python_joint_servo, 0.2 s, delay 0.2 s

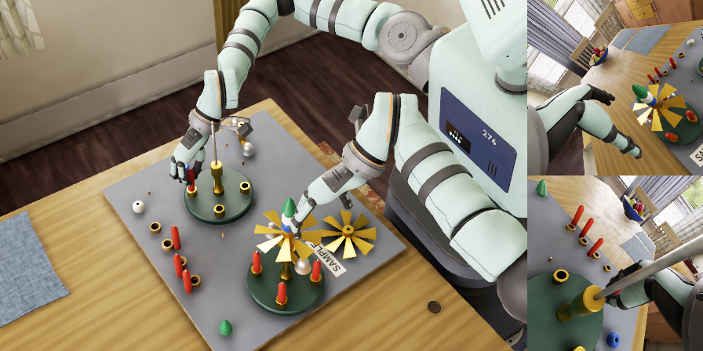R joints 58 84 -50 111 78 -58 57, 560 -313 84, 2 3 -100, 98 17 3, 6, tips 12 31 105, 20 50 106, 5 49 104. L joints 117 48 -70 117 115 -117 134, 467 16 273, 0 0 -100, -100 0 0, 81, tips 13 10 103, 18 -89 104, 3 -90 105. Torso joints 160. Camera 827 470 1049, -32 -56 -76, -87 49 0
right.servo_j([1.009, 1.461, -0.879, 1.933, 1.355, -1.011, 1.001])
right.gripper.move(0.006)
right.move_thumb(0.012, 0.031, 0.105)
right.move_index(0.020, 0.050, 0.106)
right.move_middle(0.005, 0.049, 0.104)
left.servo_j([2.048, 0.832, -1.218, 2.050, 2.005, -2.036, 2.334])
left.gripper.move(0.081)
left.move_thumb(0.013, 0.010, 0.103)
left.move_index(0.018, -0.089, 0.104)
left.move_middle(0.003, -0.090, 0.105)
torso.move(0.160)

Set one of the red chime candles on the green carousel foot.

right.servo_j([1.013, 1.462, -0.880, 1.931, 1.364, -1.016, 0.998])
right.gripper.move(0.000)
right.move_thumb(0.013, 0.034, 0.105)
right.move_index(0.020, 0.048, 0.106)
right.move_middle(0.005, 0.048, 0.104)
left.servo_j([2.049, 0.832, -1.217, 2.049, 2.006, -2.037, 2.334])
